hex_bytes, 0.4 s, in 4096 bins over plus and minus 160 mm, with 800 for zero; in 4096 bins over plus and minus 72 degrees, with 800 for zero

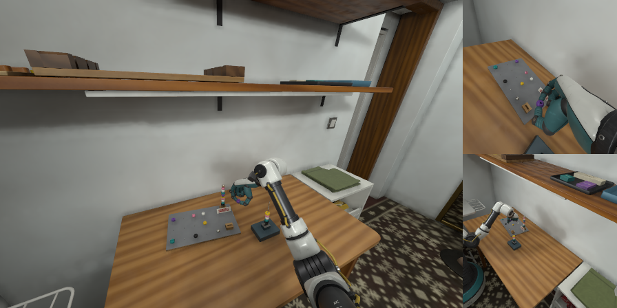R 41 457 536, -18 97 -18, -72 0 70, 5, tips 18 32 106, 18 60 108, 7 44 67, -10 41 60, -21 40 54. Base. Camera 628, 1 40 92, 100 -3 0

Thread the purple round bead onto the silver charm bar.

4F056F671800800800FA0800800800800800800800800800800800800800800800800800800
